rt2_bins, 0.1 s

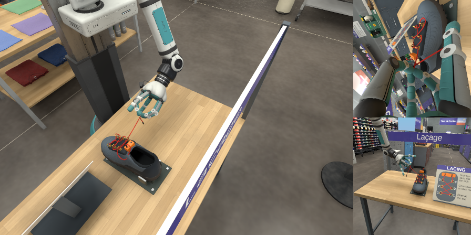R 610 -208 227, 11 -89 -45, 92 26 -29, 0, tips 0 -7 135, 101 -32 140, 6 5 136, -6 5 136, -93 -30 143. Base. Camera 1028 -482 849, -39 46 -80, 76 65 0

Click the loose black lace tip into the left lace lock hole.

0 128 128 128 128 128 128 255 128 128 128 128 128 128 128 128 128 128 128 128 128 128 128 128 128 128
